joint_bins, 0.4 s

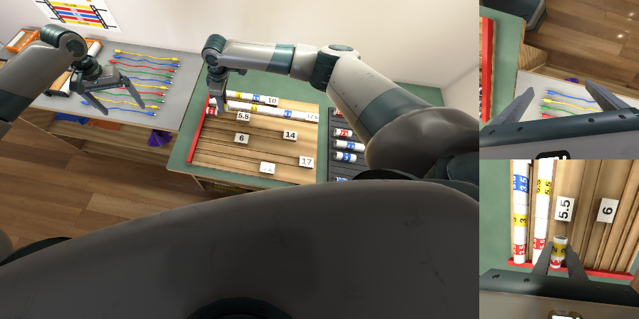R joints 65 17 -82 82 66 -86 -3, 632 -48 878, 0 0 -100, -92 39 0, 32. L joints 62 45 -66 89 70 -92 39, 649 330 947, 0 0 -100, 0 100 0, 128. Torso joints 833. Base. Head -12 68. Camera 113 -10 1533, 37 -8 -93, -21 -98 0

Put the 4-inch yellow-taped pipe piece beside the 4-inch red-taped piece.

126 127 127 126 126 130 127 43 128 128 128 128 128 128 128 255 128 128 128 128 128 128
